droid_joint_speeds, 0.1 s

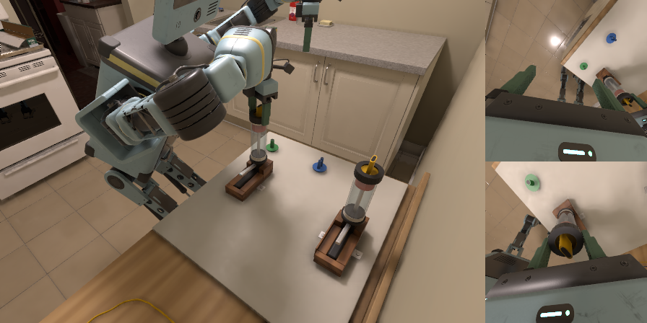R joints 151 31 -94 113 -61 91 39, 401 -97 249, -1 0 -100, 68 -74 -1, 58. L joints 151 30 -85 77 -67 115 -126, 517 189 378, 0 0 -100, 0 -100 0, 110. Torso joints 359. Base. Camera 516 -781 657, -18 74 -64, 98 21 -4

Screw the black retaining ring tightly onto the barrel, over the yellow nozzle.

[0.36, -0.02, -0.42, 0.04, 0.20, -0.29, 1.92, 0.55, -0.01, 0.01, 0.00, 0.02, 0.00, -0.01, 0.00, 0.00, 0.005, 0.000, 0.000, 0.00]
